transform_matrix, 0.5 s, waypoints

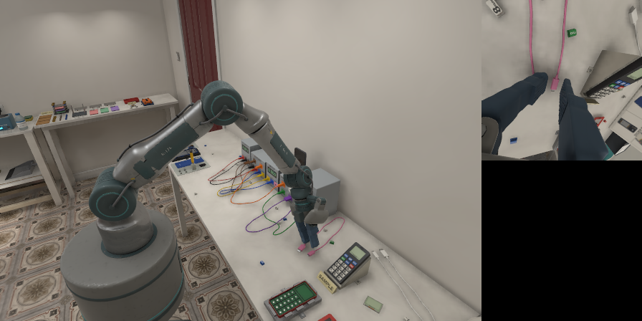R 596 -254 45, 3 -38 -92, 4 -92 38, 26. Base. Camera 43 -778 776, 41 78 -47, 87 -49 -5
matrix: 0.999 0.037 0.026 0.596 0.044 -0.923 -0.383 -0.254 0.010 0.383 -0.924 0.045; gripper: 0.026
base: 0.000 0.000 0.000

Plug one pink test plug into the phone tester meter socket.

matrix: 0.999 0.029 0.025 0.592 0.036 -0.924 -0.382 -0.265 0.012 0.382 -0.924 0.005; gripper: 0.014
